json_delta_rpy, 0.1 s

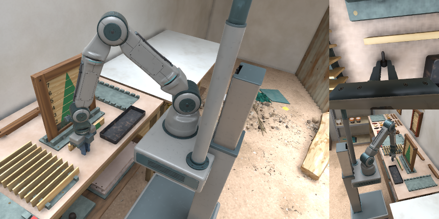R 404 243 15, 0 0 -100, -1 -100 0, 15. Base. Camera -167 770 827, 30 -74 -60, -89 -45 10

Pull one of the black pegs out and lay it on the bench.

{"arm": {"grip": 0.00}}
